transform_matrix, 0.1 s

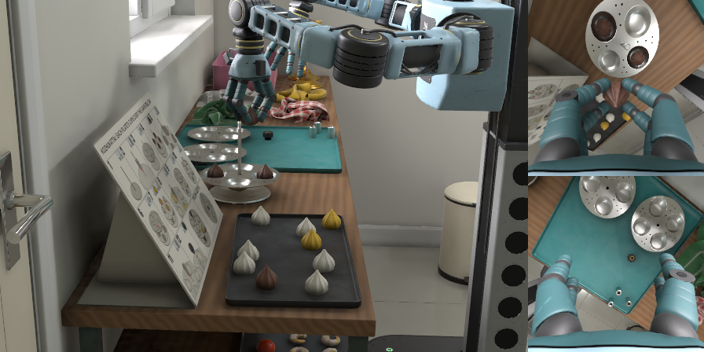R 458 -314 220, 28 19 -94, 57 -82 0, 112, tips 19 -66 131, 19 66 131, -19 66 131, -19 -66 131. L 512 188 200, 0 0 -100, -79 -61 0, 14, tips 19 15 130, 19 -15 130, -19 -16 130, -19 16 130. Base. Camera 407 1781 564, 4 -95 -30, -100 -5 1
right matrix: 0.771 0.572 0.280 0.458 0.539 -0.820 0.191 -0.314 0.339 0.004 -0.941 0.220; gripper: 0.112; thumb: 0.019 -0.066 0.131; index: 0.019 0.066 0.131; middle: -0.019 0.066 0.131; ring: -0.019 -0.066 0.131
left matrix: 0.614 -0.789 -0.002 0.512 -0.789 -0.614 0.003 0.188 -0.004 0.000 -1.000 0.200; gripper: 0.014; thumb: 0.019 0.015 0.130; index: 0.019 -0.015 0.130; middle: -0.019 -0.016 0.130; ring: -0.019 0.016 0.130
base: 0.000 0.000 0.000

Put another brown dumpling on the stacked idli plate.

right matrix: 0.771 0.572 0.280 0.458 0.539 -0.820 0.192 -0.314 0.339 0.003 -0.941 0.220; thumb: 0.019 -0.067 0.131; index: 0.019 0.066 0.132
left matrix: 0.593 -0.805 -0.003 0.526 -0.805 -0.593 0.004 0.120 -0.005 0.000 -1.000 0.222; gripper: 0.000; thumb: 0.019 0.012 0.129; index: 0.019 -0.009 0.129; middle: -0.019 -0.010 0.128; ring: -0.019 0.010 0.128
